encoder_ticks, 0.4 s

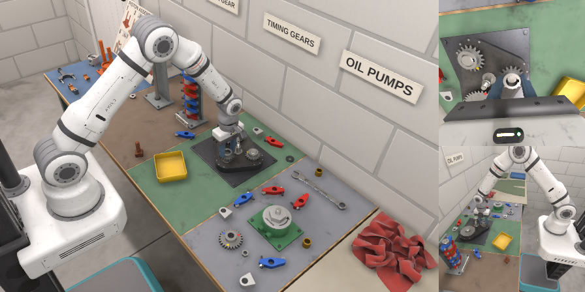R joints 2 44 103 0 33 -95, 601 -20 78, 0 0 -100, -100 -4 0, 37. Torso joints 558. Base. Camera 0 -792 1009, 43 59 -68, 81 -58 1
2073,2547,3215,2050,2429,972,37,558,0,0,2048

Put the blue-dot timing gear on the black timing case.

2073,2560,3214,2049,2416,972,28,558,0,0,2048
